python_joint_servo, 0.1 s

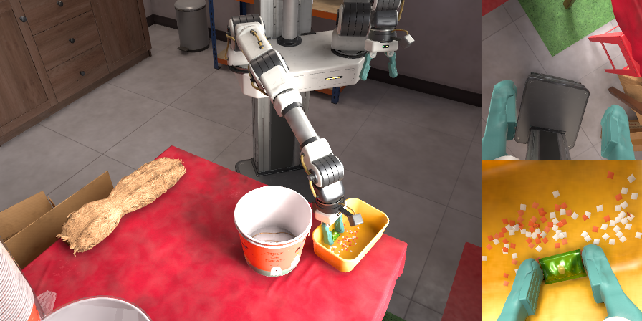R joints 3 81 25 39 -21 52 -25, 656 -91 719, 18 14 -97, 60 -80 0, 35. L joints -20 -16 -8 133 -4 47 14, 362 121 980, 27 -5 -96, -1 -100 5, 72. Torso joints 557. Camera 1283 -431 1560, -75 13 -65, 21 98 -4
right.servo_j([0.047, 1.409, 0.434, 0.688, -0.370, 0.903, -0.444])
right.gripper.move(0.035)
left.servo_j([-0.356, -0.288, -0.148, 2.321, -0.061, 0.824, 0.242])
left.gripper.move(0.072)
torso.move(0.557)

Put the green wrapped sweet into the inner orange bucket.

right.servo_j([0.046, 1.412, 0.434, 0.686, -0.371, 0.901, -0.444])
right.gripper.move(0.032)
left.servo_j([-0.356, -0.287, -0.148, 2.320, -0.061, 0.825, 0.242])
